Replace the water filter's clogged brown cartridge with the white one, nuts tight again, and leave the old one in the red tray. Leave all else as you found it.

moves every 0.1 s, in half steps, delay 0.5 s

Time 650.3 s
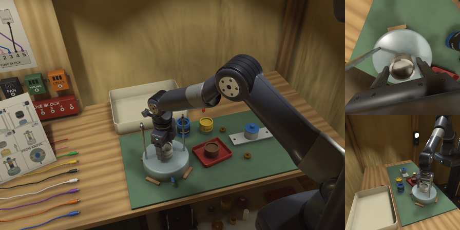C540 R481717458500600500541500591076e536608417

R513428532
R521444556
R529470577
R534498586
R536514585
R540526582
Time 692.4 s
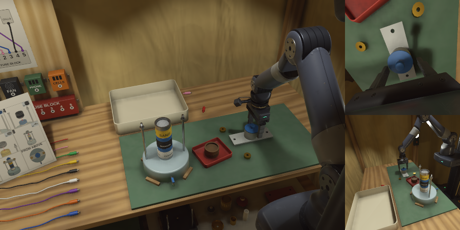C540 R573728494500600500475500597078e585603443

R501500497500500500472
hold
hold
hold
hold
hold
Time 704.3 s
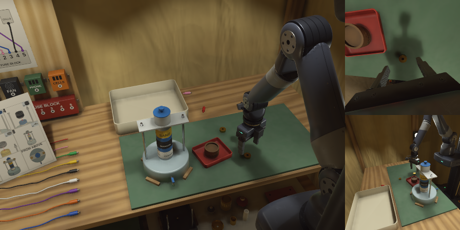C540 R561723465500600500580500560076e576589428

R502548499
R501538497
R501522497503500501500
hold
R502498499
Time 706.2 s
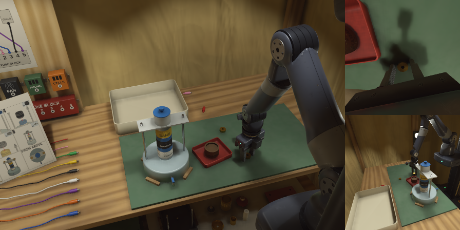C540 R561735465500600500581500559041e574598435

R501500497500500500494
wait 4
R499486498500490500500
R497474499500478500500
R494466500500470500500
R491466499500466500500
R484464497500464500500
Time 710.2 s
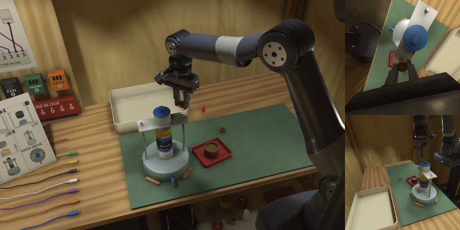C540 R498666462500600500417500555025e558582407

hold
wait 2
R501522497
R501542497
R501542497
R502528499
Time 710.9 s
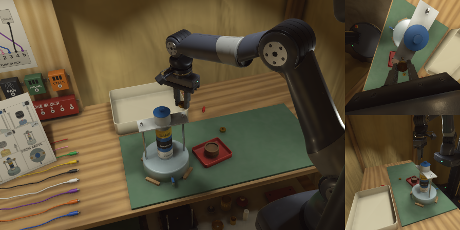C540 R499666462500600500416500555025e559582407

R504522499
R504516499
R502508499
hold
hold
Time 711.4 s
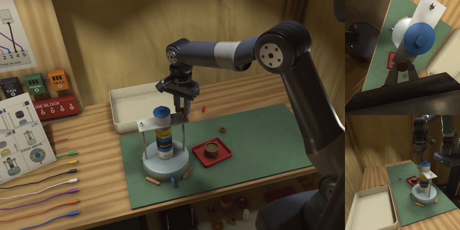C540 R498673462500600500416500555025e557584408

R502502499500544500500
R502502499500588500500
R502502499500602500500
R502502499500602500500
R502502499500602500500
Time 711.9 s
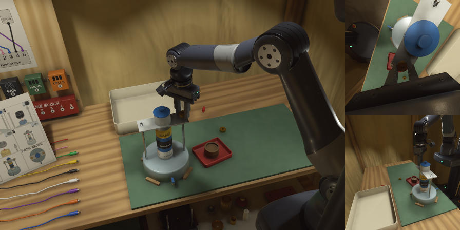C540 R499676462500600500416500555025e556584409

R501502497500604500500
R501502497500604500500
R501502497500602500500
R501502497500602500500
R503502497500604500500
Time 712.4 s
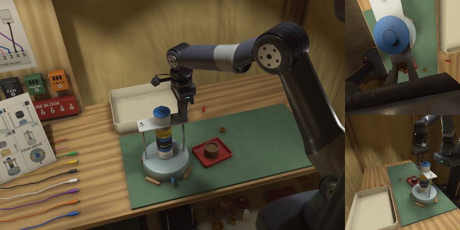C540 R499676462500600500481500598025e556584409

R503502497500604500500
R501502497500604500500
R501502497500604500500
R501502497500604500500
R501502497500604500500
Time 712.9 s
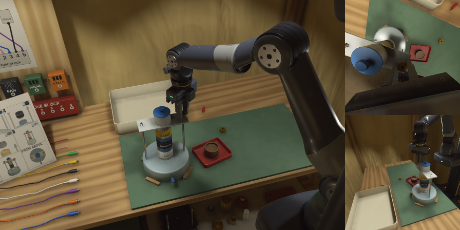C540 R499676462500600500570500571025e556584409

R501502497500602500500
R501502497500602500500
R501500497500604500500
R501500497498604501500
R501500497501604502500
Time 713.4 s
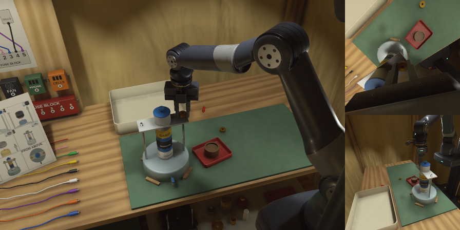C540 R499676462500600500598500482025e556584409

R501500497500602500500
R501500497498602501500
R501500497501602502500
R501500497500596500500
R501500497500560500500
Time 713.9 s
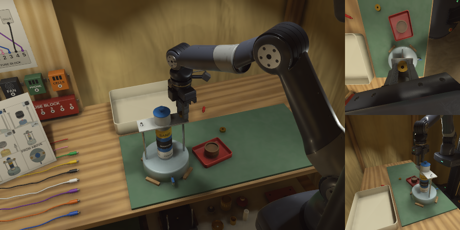C540 R499676462500600500540500408025e556585409

hold
hold
R501500497500500500500
hold
R501500497500492500510
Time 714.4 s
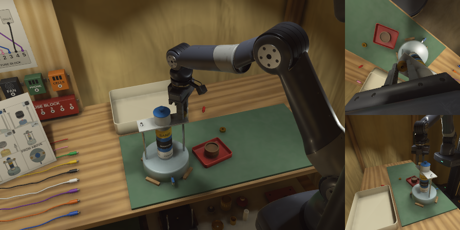C540 R499676462500600500453500412025e556585409

R501500497500454500509
R502500499500412500500
R502498499500392500500
R504498499500390500500
R504498499500390500500
R504498499498390501500
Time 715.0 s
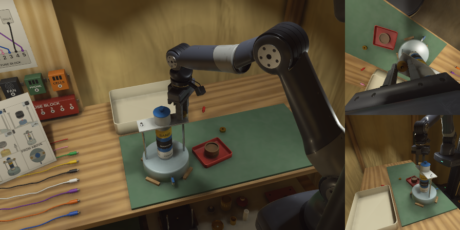C540 R499677462501600500455500411034e556585409

R502498499498390501500
R502498499501392502500
R502498499501390502500
R504498499500390500500
R504498499500390500500
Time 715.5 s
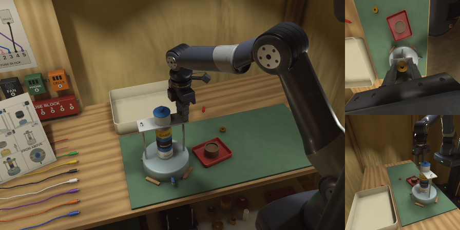C540 R499677462501600500551500414034e556585409

R504498499500390500500
R502498499500390500500
R502498499500390500500
R502498499500390500500
R504498499500390500500
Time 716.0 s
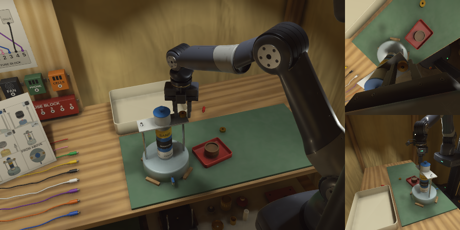C540 R499677462500600500600500501034e556585409

R504498499500392500500
R502498499501390502500
R502498499501390502500
R504498499502392499500
R504498499502390499500
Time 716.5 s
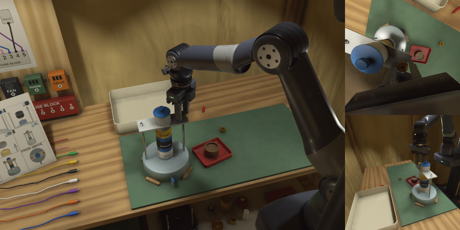C540 R498677462500600500558500582034e556585409

R501498497500390500500
R502498499500390500500
R504500499500392500500
R504500499500390500500
R502498499500390500500
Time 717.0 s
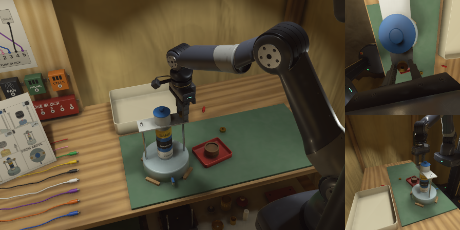C540 R499677462500600500459500591034e556584409

R502498499500390500500
R504498499501398502500
R504498499501436502500
R504498499500478500500
R501498497
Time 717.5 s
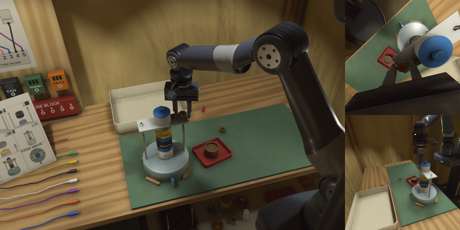C540 R499677462500600500400500501034e556585409

hold
hold
hold
R504498499500546500486
R504498499500592500500
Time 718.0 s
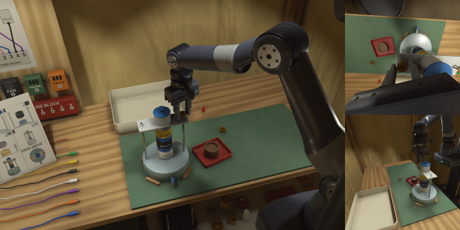C540 R499677462500600500417500444034e556585409

R502498499500608500500
R502498499500610500500
R502498499501612502500
R502498499501610502500
R502498499500608500500
R502498499500608500500
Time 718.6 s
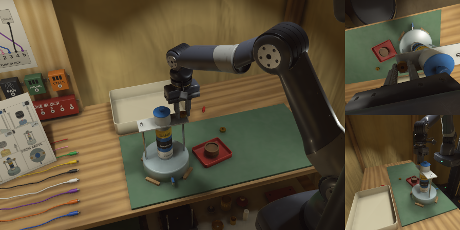C540 R499677462500600500406500466027e556585409

R502498499500608500500
R502498499500610500500
R501498497500610500500
R501498497500610500500
R501498497500610500500
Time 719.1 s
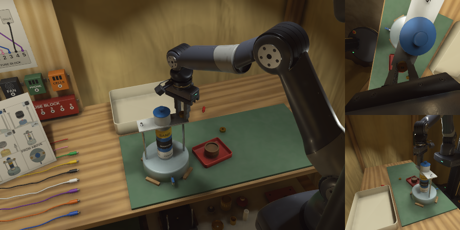C540 R499677462500600500430500571025e556584409

R503498497500610500500
R503498497500610500500
R503498497500610500500
R501498497500610500500
R501498497500608500500
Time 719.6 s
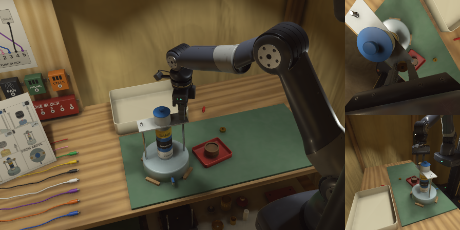C540 R499677462500600500526500597025e556585409

R501498497501608502500
R501498497501610502500
R501500497500610500500
R501500497500610500500
R501500497501610502500
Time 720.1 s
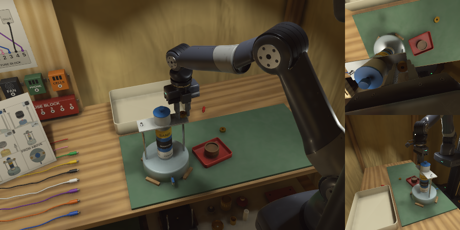C540 R499677462501600500597499526025e556585409

R501500497501610502500
R501500497500608500500
R501500497500610500500
R501500497501610502500
R501500497501602502500
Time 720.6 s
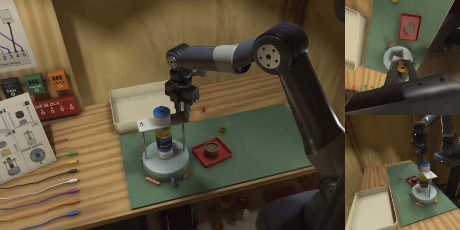C540 R499677462501600500571499430025e556585409

R501500497500562500500
R501498497500522500500
hold
hold
R501498497500454500510
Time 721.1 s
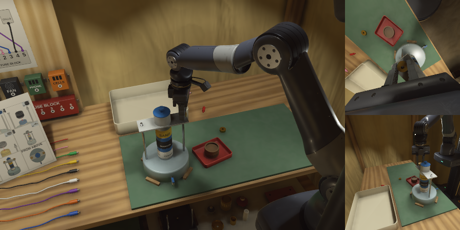C540 R499677462500600500475500403025e556585409

R501498497500408500509
R502500499500390500500
R504500499500390500500
R504498499500392500500
R502496499500390500500
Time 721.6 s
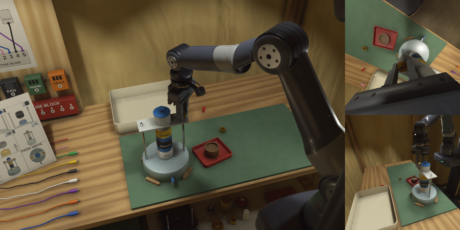C540 R499677462500600500449500414025e556585409

R502498499500390500500
R504500499500392500500
R504498499500392500500
R502498499498390501500
R502498499498390501500
